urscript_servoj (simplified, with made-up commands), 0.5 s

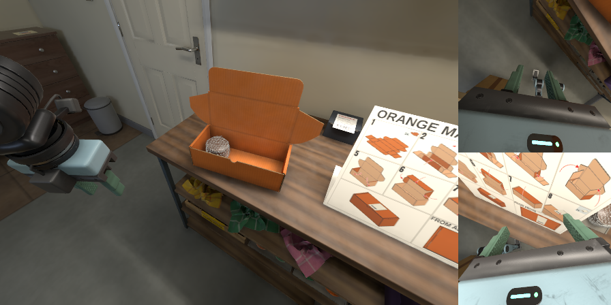R joints 145 114 -95 122 90 -90 5, 336 -545 1021, 41 4 -91, 6 -100 -2, 110. L joints 132 63 -87 134 97 -93 71, 391 251 1023, 17 0 -99, 0 -100 0, 45. Torso joints 406. Base. Camera 196 3 1315, 72 3 -69, 4 -100 0
right: servoj([2.5374, 1.9913, -1.6524, 2.1350, 1.5792, -1.5701, 0.0927])
right: rq_move(0)
left: servoj([2.2987, 1.0925, -1.5255, 2.3388, 1.6889, -1.6277, 1.2476])
left: rq_move(152)
set_torso([0.406])
set_base([0.000, 0.000, 0.0000])

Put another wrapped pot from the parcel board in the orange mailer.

right: servoj([2.5262, 2.1012, -1.6300, 1.7898, 1.5410, -1.5998, -0.3102])
left: servoj([2.2907, 1.0925, -1.5311, 2.3396, 1.6809, -1.6226, 1.2480])
set_torso([0.409])
